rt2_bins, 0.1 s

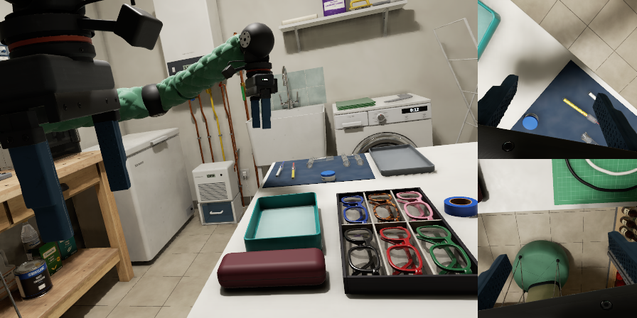R 680 -313 213, 0 0 -100, 0 -100 0, 110. L 832 297 179, -10 -10 -99, -28 96 -7, 86. Camera 845 -605 293, -9 97 -21, 98 6 -16

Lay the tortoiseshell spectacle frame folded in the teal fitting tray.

0 127 127 128 128 128 128 0 139 114 126 124 133 141 72
